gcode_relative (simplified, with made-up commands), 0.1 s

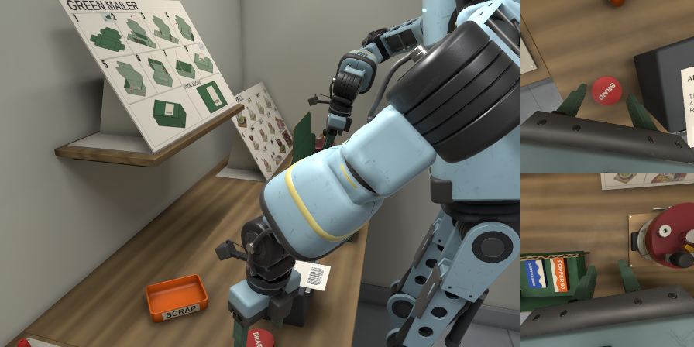R 332 -212 883, 26 0 -97, 17 -98 4, 40. L 322 479 784, 15 -9 -98, -50 -86 0, 72. Base. Camera 147 972 1286, 30 -88 -38, -95 -32 -2

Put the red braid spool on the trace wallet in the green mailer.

T2 G91 G1 X0.9 Y-0.4 Z-6.1
